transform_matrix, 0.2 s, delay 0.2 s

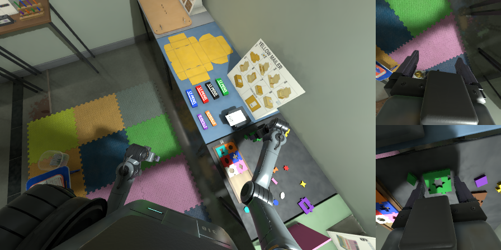R 528 -367 22, 0 0 -100, 65 -76 0, 75. L 200 250 59, 0 0 -100, 0 -100 0, 94. Base. Camera 210 15 834, 30 9 -95, 29 -96 0
right matrix: 0.759 0.651 -0.001 0.528 0.651 -0.759 0.003 -0.367 0.001 -0.003 -1.000 0.022; gripper: 0.075
left matrix: 1.000 0.000 0.000 0.200 0.000 -1.000 0.000 0.250 0.000 0.000 -1.000 0.059; gripper: 0.094
base: 0.000 0.000 0.000

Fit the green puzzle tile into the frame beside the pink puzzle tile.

right matrix: 0.759 0.651 -0.001 0.528 0.651 -0.759 0.002 -0.367 0.001 -0.002 -1.000 0.019; gripper: 0.055
